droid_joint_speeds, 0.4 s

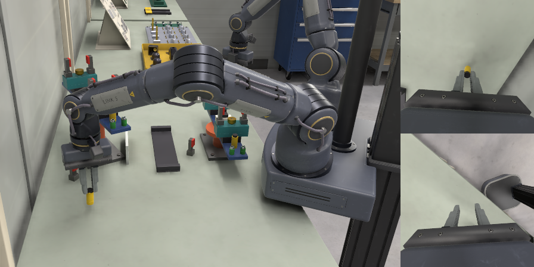R joints 11 20 -12 110 -21 44 -82, 393 -358 972, 0 0 -100, -96 27 0, 36. L joints 43 51 36 73 -53 66 -40, 539 418 915, 0 0 -100, 71 71 0, 14. Torso joints 576. Base. Camera -13 1175 1536, 30 -84 -45, -93 -35 4

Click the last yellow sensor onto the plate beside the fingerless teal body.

[0.00, 0.01, 0.00, 0.00, 0.00, -0.01, 0.00, 0.67, -0.05, -0.40, 0.18, 0.51, 0.09, 0.07, 0.35, 1.00, 0.003, 0.000, 0.000, 0.000]
